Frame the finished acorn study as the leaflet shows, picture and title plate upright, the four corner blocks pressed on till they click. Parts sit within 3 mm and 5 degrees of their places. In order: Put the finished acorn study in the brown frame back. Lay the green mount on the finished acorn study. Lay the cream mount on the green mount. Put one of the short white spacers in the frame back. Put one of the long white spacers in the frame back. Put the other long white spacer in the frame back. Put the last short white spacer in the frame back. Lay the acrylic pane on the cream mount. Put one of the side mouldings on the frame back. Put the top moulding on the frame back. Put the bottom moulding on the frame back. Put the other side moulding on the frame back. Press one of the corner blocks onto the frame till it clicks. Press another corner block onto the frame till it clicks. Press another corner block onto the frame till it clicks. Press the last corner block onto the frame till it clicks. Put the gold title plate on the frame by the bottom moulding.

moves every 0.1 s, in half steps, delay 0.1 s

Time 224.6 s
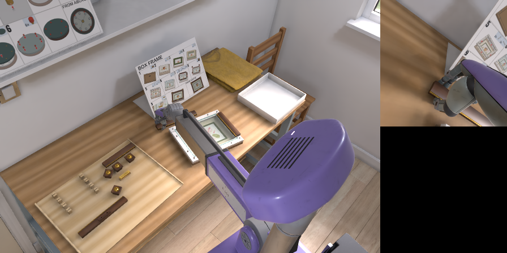C547 R478843569499600501450498586032t515522622i524569624m506569623r492528566l483531556e506787524

Rt500495500i500504499r500501505l499500510
Ri500501499l499501510
Rr500501503
R504498501r499501503l500501502
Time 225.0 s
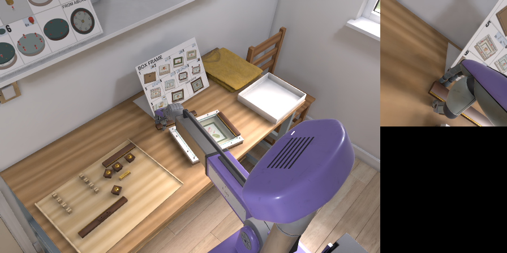C547 R478843569499600501450498586041t515518622i524574623m506573623r492529572l482531566e506787524

R516494506r499501503l500501502
R528492514t501500500r499501503l501501502
R541492520501498501500t500502500r500501503
R550494525t500504500
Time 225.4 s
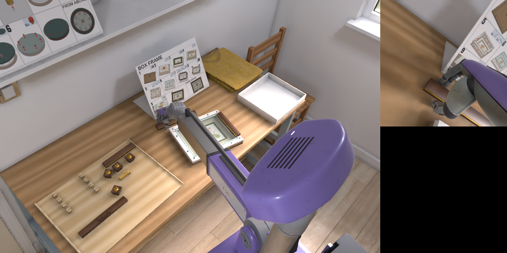C547 R482842572499600502450498586042t515517622i524574623m506573623r491531576l481532569e508787526

R555496528l500500501
R553498528t500503500l500500501
R551500527
R548500524
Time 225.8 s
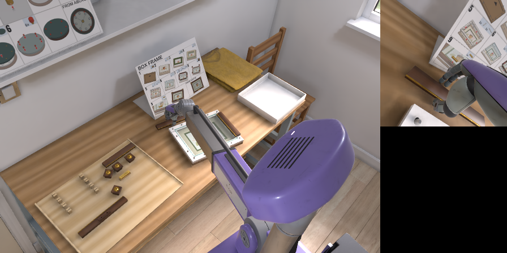C547 R492842578499600502449498586038t515521622i524574623m506573623r492531578l482532570e517786531

R538502518501498501500l501500501
R525506511
R513504506
hold
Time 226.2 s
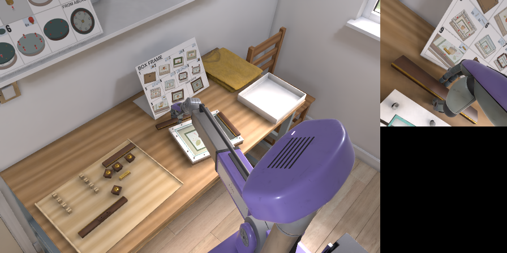C547 R499843581498600502448497585037t517522622i524574623m506573623r492531578l482532570e524787534

Rt497500500
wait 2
Rt498502500i500497500m500496500
Rt498504500i500496500m500495500
Ri500495500m500495500
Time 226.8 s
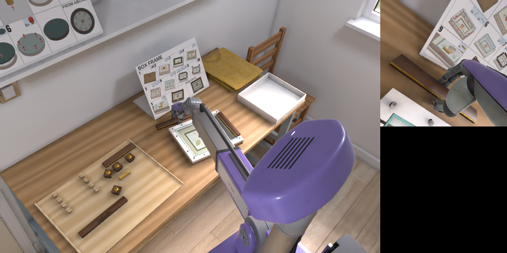C547 R499843581498600502448497585035t517522622i524572623m506572623r492531578l482532570e525787535

Rt498504500i500495500m500495500
Rt499504500i500495500m500495500
Rt499504500i500495500m500494500
Rt499500500i500497500m500499500
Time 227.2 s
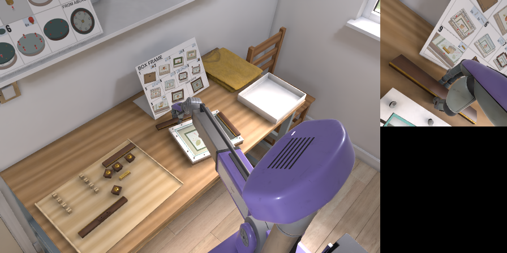C547 R499842581498600502448497585028t516524622i524567623m506567623r492531578l482532570e525787535

Rt499505499m500497499
Rt500510497i499496499m500495497r500499496l501499497
Rt500514496i499495498m500494497l501499496
R500494497r500499496l502499496
R500478497i499494499m499493498r500499496l502500496
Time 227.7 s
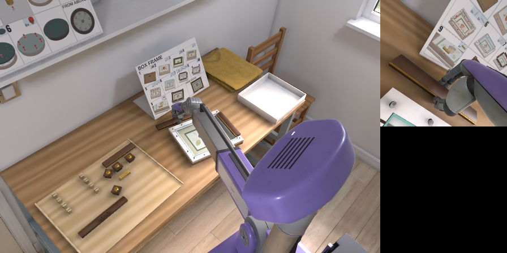C547 R499843581498600502448497585026t516525622i524566623m507566623r492531575l482531567e525787535

R500462500r500499496l502500496
R500452500t501513497r500499496l501499496
R501448499r500499496l500499496
R500448497r500499496l500499496
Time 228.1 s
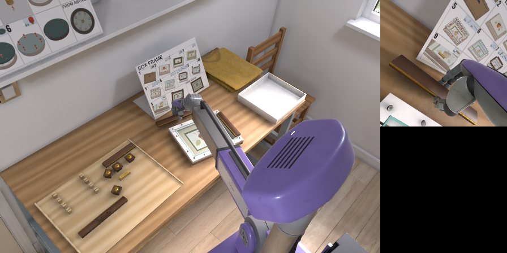C547 R499836582498600502448497585026t516525622i523566623m506566623r492529571l484531562e525782535

R510454495
R526466491r500499496l501500498
R543478488
R552490487500502500500r500500496l500501499
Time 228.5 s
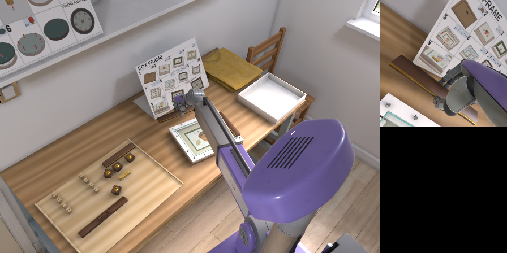C547 R502827581498600503448497585025t516525622i523566623m506566623r492528567l484530558e527775534

R556496485
R557498484499500499500
R558498482499500499500
R559498485r500500497
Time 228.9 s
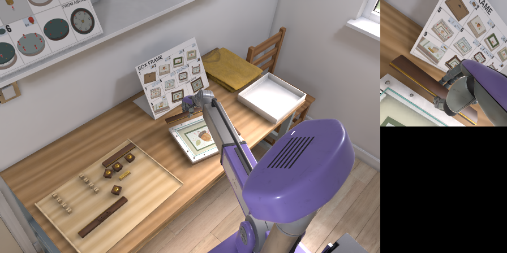C547 R513827578498600502449497586025t516525622i523566623m506566623r492528565l483531557e536774531

R550502486
R539508489
R522510493
hold
